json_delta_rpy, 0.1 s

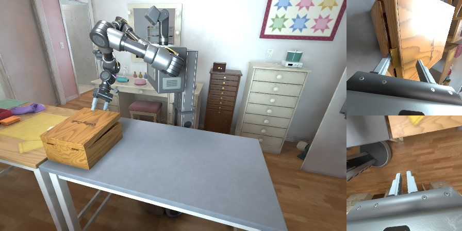R 429 -300 332, 0 1 -100, 87 -50 0, 15. L 483 132 172, 34 47 -81, 68 48 56, 66. Base. Camera 375 1159 590, -30 -85 -42, -95 32 3

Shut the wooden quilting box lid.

{"left": {"position": {"x": 0.2, "y": -0.3, "z": -2.7}}}
